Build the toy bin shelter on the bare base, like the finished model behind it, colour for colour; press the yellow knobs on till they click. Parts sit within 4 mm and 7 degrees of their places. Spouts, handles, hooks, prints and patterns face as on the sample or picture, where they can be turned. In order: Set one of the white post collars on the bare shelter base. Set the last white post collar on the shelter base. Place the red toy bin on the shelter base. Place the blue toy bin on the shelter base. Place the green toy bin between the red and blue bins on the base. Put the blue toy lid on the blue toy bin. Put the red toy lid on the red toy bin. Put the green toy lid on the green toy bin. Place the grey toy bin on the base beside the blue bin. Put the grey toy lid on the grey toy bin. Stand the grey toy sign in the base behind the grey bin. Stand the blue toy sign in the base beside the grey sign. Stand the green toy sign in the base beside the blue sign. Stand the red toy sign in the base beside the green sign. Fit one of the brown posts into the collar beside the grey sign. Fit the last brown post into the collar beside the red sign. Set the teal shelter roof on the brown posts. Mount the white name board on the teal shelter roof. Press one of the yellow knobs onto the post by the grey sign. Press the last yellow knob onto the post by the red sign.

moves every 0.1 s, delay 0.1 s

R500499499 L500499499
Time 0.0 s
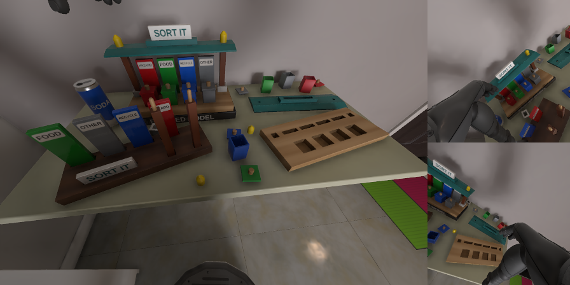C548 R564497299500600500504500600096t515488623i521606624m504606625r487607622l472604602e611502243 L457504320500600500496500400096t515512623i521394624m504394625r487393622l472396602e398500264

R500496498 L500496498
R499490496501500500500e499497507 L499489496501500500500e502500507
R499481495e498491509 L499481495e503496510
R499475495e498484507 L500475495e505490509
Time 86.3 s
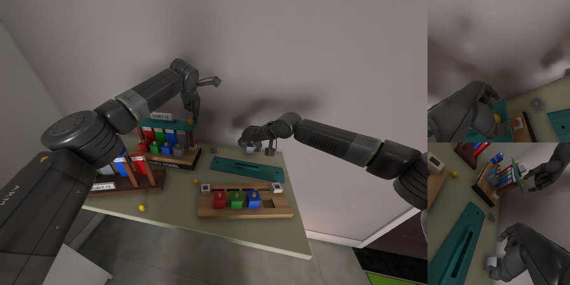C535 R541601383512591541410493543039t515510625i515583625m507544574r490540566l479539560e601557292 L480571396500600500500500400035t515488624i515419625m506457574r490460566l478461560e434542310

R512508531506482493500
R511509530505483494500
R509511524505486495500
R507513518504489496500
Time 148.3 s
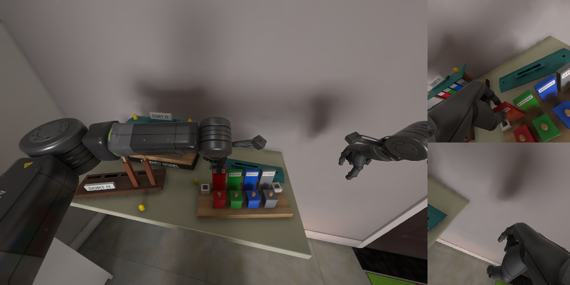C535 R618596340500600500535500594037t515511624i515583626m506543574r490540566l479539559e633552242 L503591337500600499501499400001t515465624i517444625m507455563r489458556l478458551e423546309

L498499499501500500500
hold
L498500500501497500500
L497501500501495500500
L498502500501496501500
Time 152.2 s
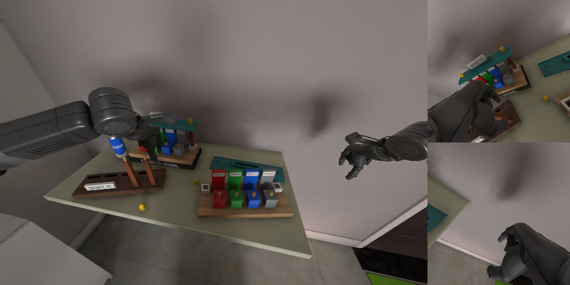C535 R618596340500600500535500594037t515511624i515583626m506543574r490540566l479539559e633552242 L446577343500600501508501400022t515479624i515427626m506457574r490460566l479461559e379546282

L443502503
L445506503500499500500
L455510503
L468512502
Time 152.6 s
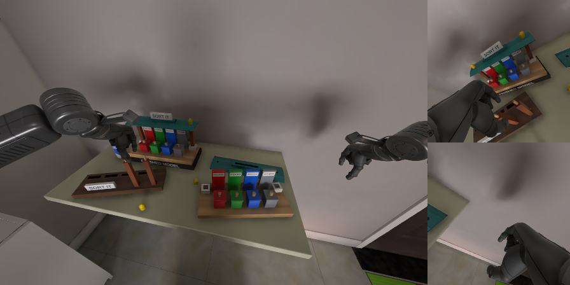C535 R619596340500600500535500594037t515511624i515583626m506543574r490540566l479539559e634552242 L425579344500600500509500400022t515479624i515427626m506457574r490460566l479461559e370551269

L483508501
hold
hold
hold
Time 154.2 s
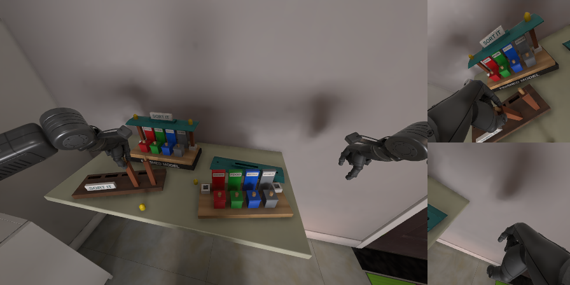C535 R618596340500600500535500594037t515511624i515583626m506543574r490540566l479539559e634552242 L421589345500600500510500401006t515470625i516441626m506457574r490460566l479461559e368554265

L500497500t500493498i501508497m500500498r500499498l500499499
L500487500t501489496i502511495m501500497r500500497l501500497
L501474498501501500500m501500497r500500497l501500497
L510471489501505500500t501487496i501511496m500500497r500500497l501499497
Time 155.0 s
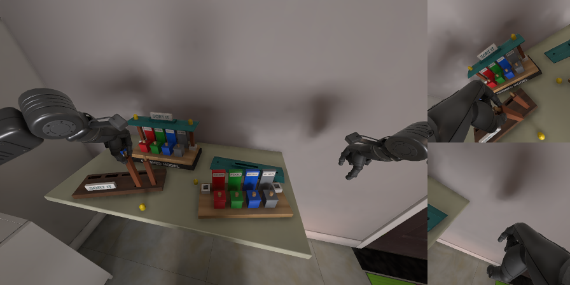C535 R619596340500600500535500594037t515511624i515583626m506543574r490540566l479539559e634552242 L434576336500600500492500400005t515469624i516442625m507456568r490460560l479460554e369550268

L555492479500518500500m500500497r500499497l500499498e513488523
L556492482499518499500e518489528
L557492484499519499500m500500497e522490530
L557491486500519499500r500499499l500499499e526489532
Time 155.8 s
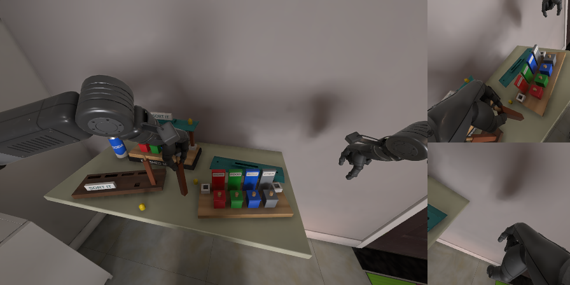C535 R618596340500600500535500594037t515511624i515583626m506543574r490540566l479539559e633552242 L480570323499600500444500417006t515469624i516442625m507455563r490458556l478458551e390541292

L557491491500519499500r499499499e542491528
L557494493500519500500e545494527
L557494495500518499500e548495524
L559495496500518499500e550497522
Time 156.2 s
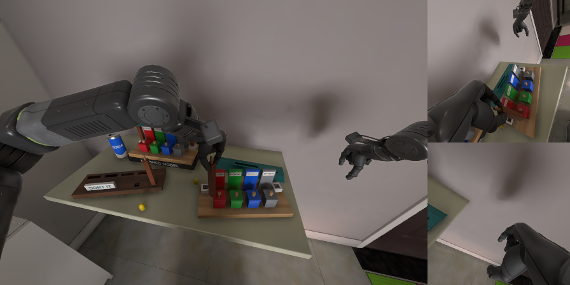C535 R618596340500600500535500594037t515511624i515583626m506543574r490540566l479539559e633552242 L504567320499600500425499434006t515469624i516442625m507455562r490457556l478458551e408537302

L558497498500519499500e551500520
L558497500501519499500e552501516
L558498502501519499500e555503513
L557497504500518499500e555503509
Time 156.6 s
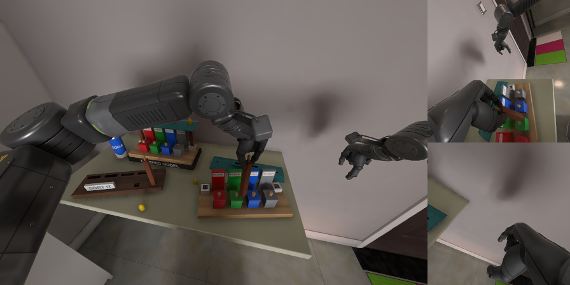C535 R618596340500600500535500594037t515511624i515583626m506543574r490540566l479539559e633552242 L528566320499600500410499456006t515469624i516442625m507455562r490457556l478458551e429537309

L556497508500518499500
L554500513500518499500
L551506519500518500500e555502496
L541515528501517500500e550498493
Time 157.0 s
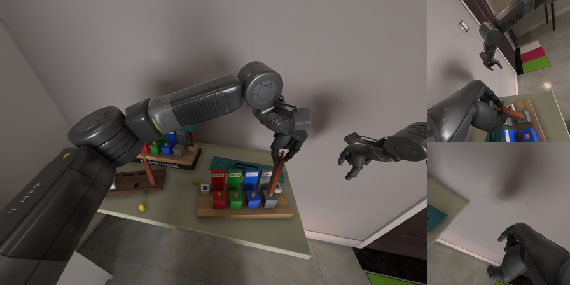C535 R618597340500600500535500594037t515511624i515583626m506543574r490540566l479539559e633552242 L548567323499600499403499478006t515469624i516442625m507455562r490457556l478458551e447540310

L531523534501515499500e543499491
L517528532501511499500e531506493
L507523525501508498500e521509496
L499515514e510508499
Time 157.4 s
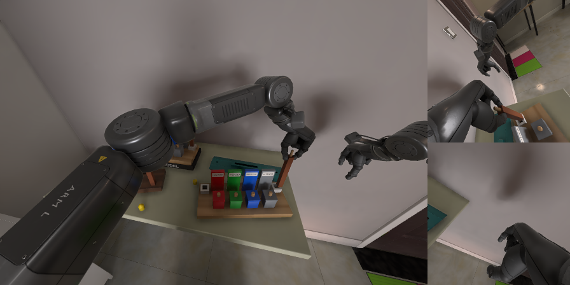C535 R618596340500600500535500594037t515511624i515583626m506543574r490540566l479539559e632552242 L560577336499600500400499498006t515469624i516442625m507455562r490457556l478458551e465541307

hold
L498499500501500500500
hold
hold
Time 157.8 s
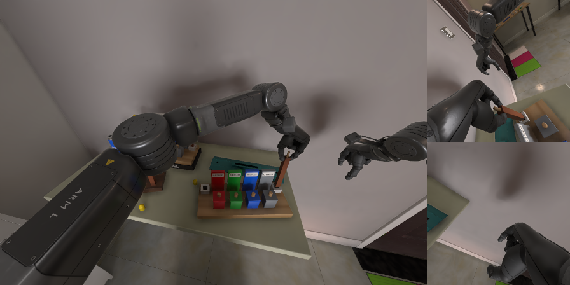C535 R618596340500600500535500594037t515511624i515583626m506543574r490540566l479539559e633552242 L560579338500600500400500499006t515469624i516442625m507455562r490457556l478458551e466542307

L499499499500499500500
L500500498501496501500
L500502498501496502500
L500503498
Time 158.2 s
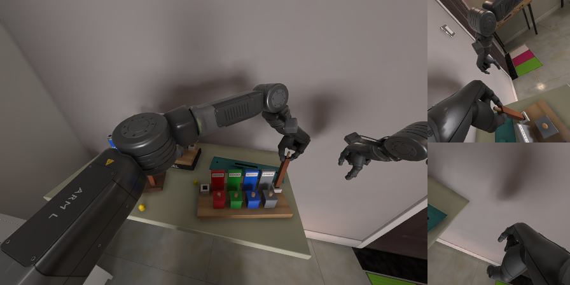C535 R618596340500600500535500594037t515511624i515583626m506543574r490540566l479539559e633552242 L560580338498600501400498496006t515469624i516442625m507455562r490457556l478458551e466541307

L500505499
L499505499
L498505499
L498504499500501500500
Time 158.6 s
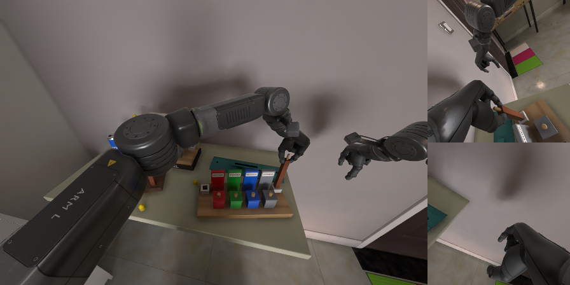C535 R618596340500600500535500594037t515511624i515583626m506543574r490540566l479539559e633552242 L560582338498600501400498495006t515469624i516442625m507455562r490457556l478458551e467542307

L499504498
L500504498500502500500
L500505498
L499505499
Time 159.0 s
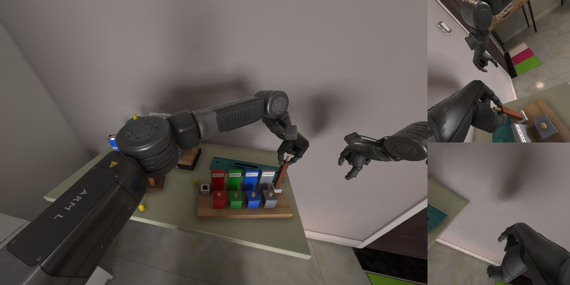C535 R618596340500600500535500594037t515511624i515583626m506543574r490540566l479539559e633552242 L560584338498600501400498497006t515469624i516442625m507455562r490457556l478458551e467544307

L498504499
L498504499
L499504499
L499506499500501500500
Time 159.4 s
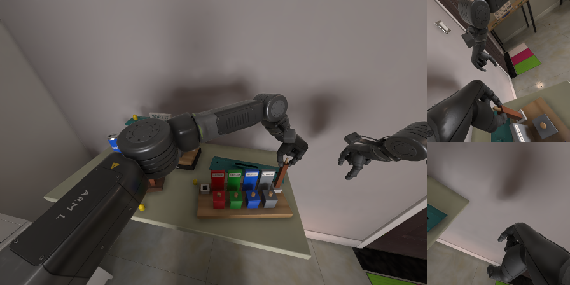C535 R618596340500600500535500594037t515511624i515583626m506543574r490540566l479539559e633552242 L560586338498600501400498497006t515469624i516442625m507455562r490457556l478458551e467545307

L499507499
L499498499500500500500
hold
hold
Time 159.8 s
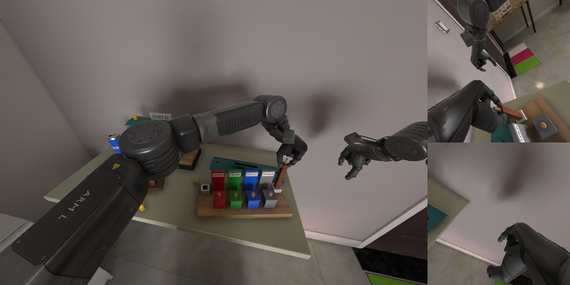C535 R618597340500600500535500594037t515511624i515583626m506543574r490540566l479539559e633552242 L560587338498600501400498498006t515469624i516442625m507455562r490457556l478458551e467546307

hold
hold
hold
L498497498t500493498i501506498
Lt500499500i500501500
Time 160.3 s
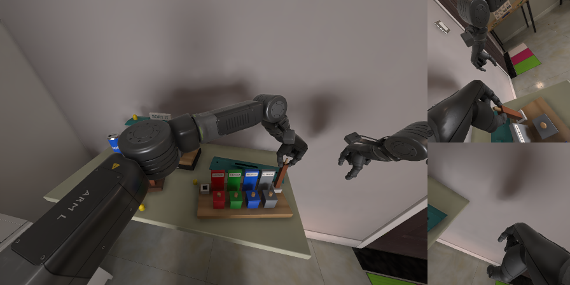C535 R618596340500600500535500594037t515511624i515583626m506543574r490540566l479539559e633552242 L560587338498600501400498498006t515469624i516442625m507455562r490457556l478458551e467546307

Lt500501500i500499500
L499496499t500502500i500499500
L499491499t500502500i500498500
L499487499t500502500
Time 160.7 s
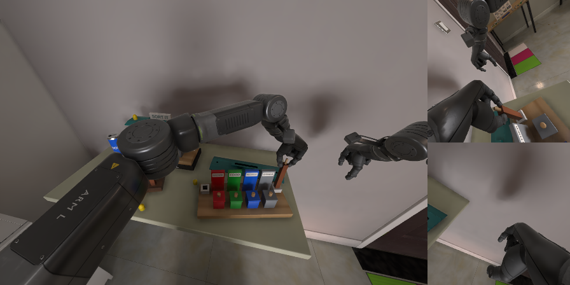C535 R618596340500600500535500594037t515511624i515583626m506543574r490540566l479539559e633552242 L560586338498600501400498498009t515471625i516440626m507455562r490457556l478458551e466545307

L499488499500500499500t500503500i499496500m500500501r500500501
L499493500499500498500t500501500i499495500m500500502r500503503l500501501
Lm500501507r500502506l501502505
L498498500t500499500m500501505r500501504l500501504
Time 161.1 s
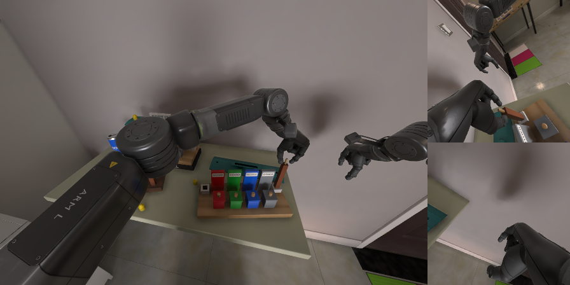C535 R618596340500600500535500594037t515511624i515583626m506543574r490540566l479539559e633552242 L560582338500600500400500498013t515474624i515435626m507455564r490459558l478459552e467544307

Lm500501507r500500506l501501506
Lm500500505r500499504
Lm499500505l501501503
Lr500500502
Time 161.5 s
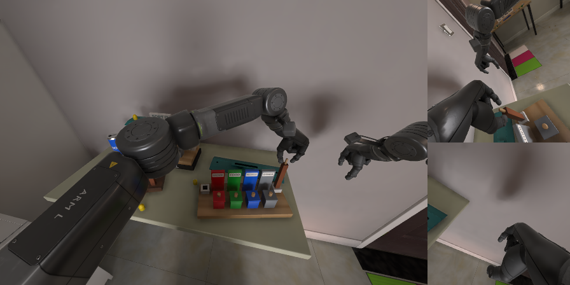C535 R618596340500600500535500594037t515511624i515583626m506543574r490540566l479539559e633552242 L560582338500600500400500498013t515473625i515434626m507457571r490460564l479460558e466544307

Ll500500501
Ll500500501
L498499498
hold
hold
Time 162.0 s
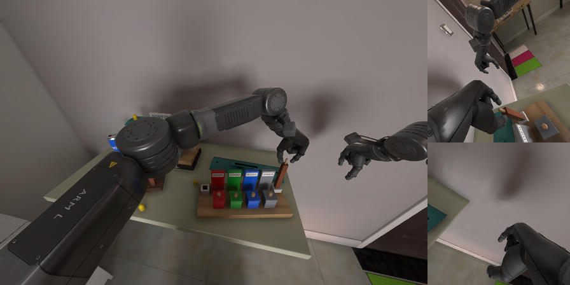C535 R618596340500600500535500594037t515511624i515583626m506543574r490540566l479539559e633552242 L560582338500600500400500498013t515473625i515434626m506457574r490460566l479461560e466544307

hold
Lt500494500i501507500
L498499499
Lt500495500i501507500
Lt500495500i501507500
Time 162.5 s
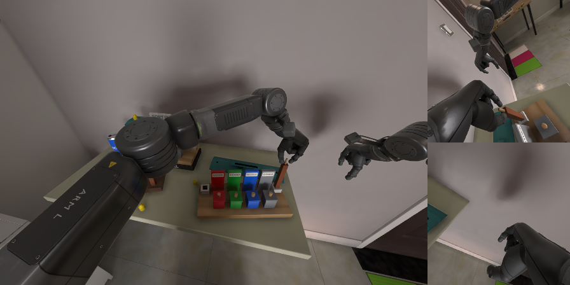C535 R618596340500600500535500594037t515511624i515583626m506543574r490540566l479539559e633552242 L560582338500600500400500498004t515468625i516441626m506457574r490460566l479461560e466544307

Lt500495500i501506500
Lt500495500i501507499
Lt500499499i500503499
L499500499t500495498i500507498m500500499l500500499
L499501499t501490496i502511496m501500497r500500497l501500497
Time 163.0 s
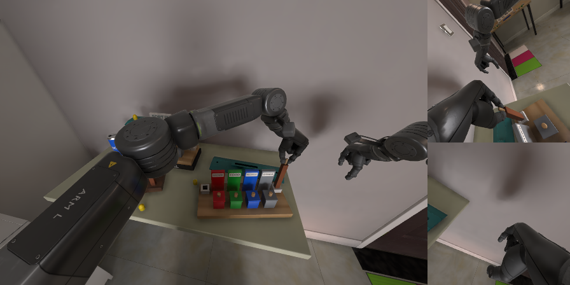C535 R618596340500600500535500594037t515511624i515583626m506543574r490540566l479539559e633552242 L560582338500600500400500498000t515465625i517445626m506456574r490460566l479461560e466544307

L499503499t501487496i502513495
L499506498i502512495m500500497r500500497l501499497
L498510498t501489497m500500497r500500497l501500497
L498513499i502511496m500500497l500500498
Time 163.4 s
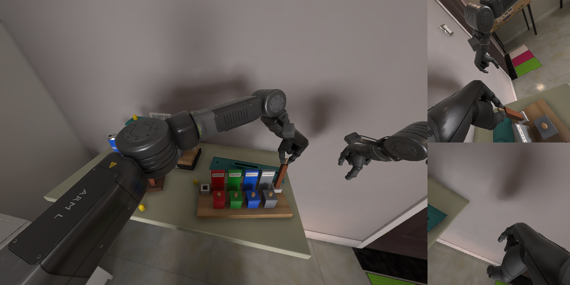C535 R618596340500600500535500594037t515511624i515583626m506543574r490540566l479539559e633552242 L560583338500600500400500498000t515464624i516447625m506456570r490460562l479460556e466545308

L498515499m500500497r500500497l500500498
L499517499
L498518500m500500497r500499497l500499498
L498520500
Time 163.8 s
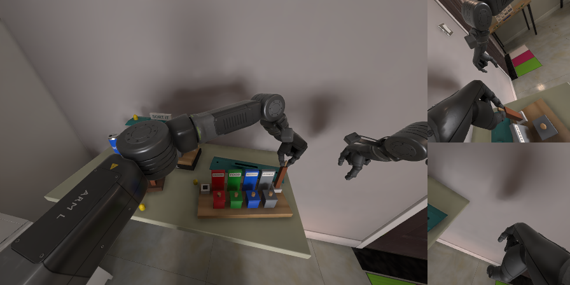C535 R618596341500600500535500594037t515511624i515583626m506543574r490540566l479539559e633552242 L560585338501600500400501498000t515464624i517447625m506456567r490460560l479460554e466546308

L498523500i502511496m500500497r500499498l500499498
L498524500
hold
L497524501t502488496m500499499r500499499l500499499
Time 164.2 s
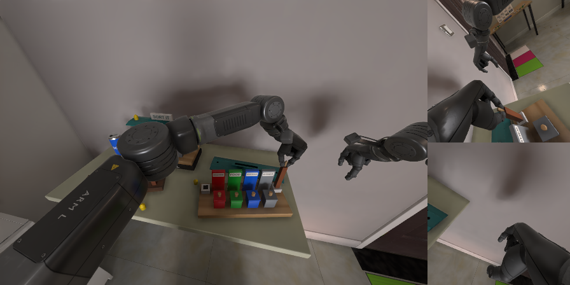C535 R618596341500600500535500594037t515511624i515583626m506543574r490540566l479539559e633552243 L561586339502600501400502497000t514465624i517449625m506456563r490458557l478459551e466547309

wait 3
L497509501t501490498i501507498r500499500e500500499
L497497501t500497499i500502499e503494498
L498495501t500501500i500500499r500501500e502495498
Lt500502500i500500499r500501500e501498499
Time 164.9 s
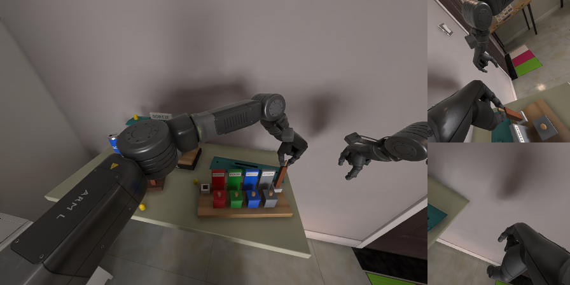C535 R618596340500600500535500594037t515511624i515583626m506543574r490540566l479539559e633552242 L560585338500600500400500498000t514466624i517447625m506455563r490457556l478458551e466545308

L497497498t500502500i500499500
L497495497t500502500i500498500
L498485498t500505500i499493500m500500502r500500501l500501501
L497475499500499500500i499489500m500500504r500502503l501503503
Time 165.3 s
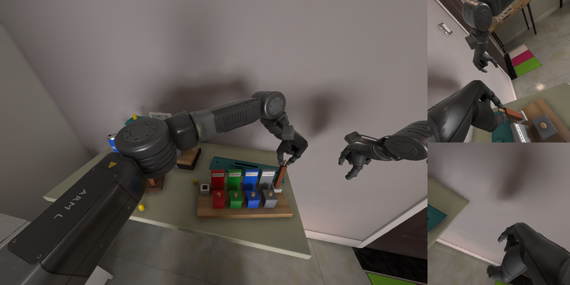C535 R618596340500600500535500594037t515511624i515583626m506543574r490540566l479539559e633552242 L560584338500600500400500498004t514469624i517445625m506455563r490458556l478458551e466544307

L487472500500495500500t501502500m500501504r500501506l500501504
L473477500500491500500m500503505l500501503
L461485502501486500500m500502505r500500503l501500505e456482505
L455493501500483500500r500500502l501501504e452483503
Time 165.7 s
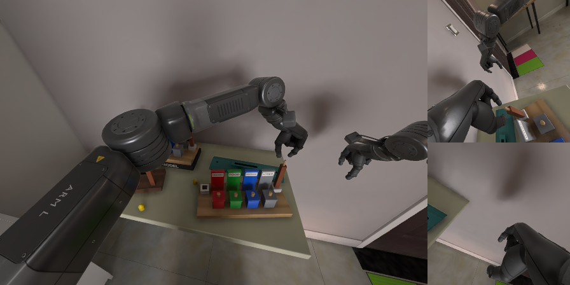C535 R618596340500600500535500594037t515511624i515583626m506543574r490540566l479539559e632552242 L553574338500600500401500489011t515472624i516435625m507458569r490459562l478460555e455538309

L452497501500481500500m500500502r500500502l501500504e448483499
L450500501499481500500m500500502r500500502l500500502e449485496
L449498502500480500500r500500502
L448500502500480500500m500499502
